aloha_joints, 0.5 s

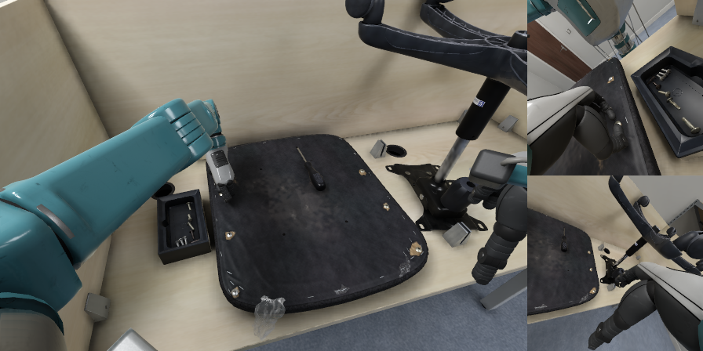R joints 116 33 -85 128 -106 96 -86, 426 -85 345, 0 0 -100, 100 0 0, 96, tips 15 -12 123, 21 106 124, 4 106 125. L joints 89 12 129 31 75 99 19, 504 385 64, 0 0 -100, 49 87 0, 4, tips 19 -34 106, 18 -61 106, 7 -44 67. Torso joints 286. Camera 147 42 596, 62 37 -69, 51 -86 0
[1.551, 0.211, 2.247, 0.539, 1.301, 1.722, 0.333, 0.04, 0.019, -0.034, 0.106, 0.018, -0.061, 0.106, 0.007, -0.044, 0.067, 2.019, 0.570, -1.476, 2.235, -1.853, 1.673, -1.505, 1.00, 0.015, -0.012, 0.123, 0.021, 0.106, 0.124, 0.004, 0.106, 0.125, 0.286]

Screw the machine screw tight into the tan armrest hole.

[1.672, 0.164, 2.300, 0.923, 1.466, 1.548, 0.490, 0.10, 0.019, -0.029, 0.107, 0.018, -0.062, 0.106, 0.007, -0.044, 0.067, 2.019, 0.570, -1.476, 2.235, -1.853, 1.673, -1.506, 1.00, 0.015, -0.012, 0.123, 0.021, 0.106, 0.124, 0.004, 0.106, 0.125, 0.286]
